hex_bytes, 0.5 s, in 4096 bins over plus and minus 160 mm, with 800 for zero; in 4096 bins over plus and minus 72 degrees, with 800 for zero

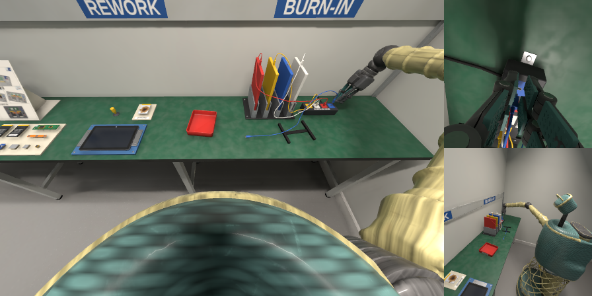R 673 523 720, -29 96 0, 1 0 -100, 12. Base. Camera 608, 0 81 58, 100 0 0

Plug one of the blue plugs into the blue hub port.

82381A845800800800FFF800800800
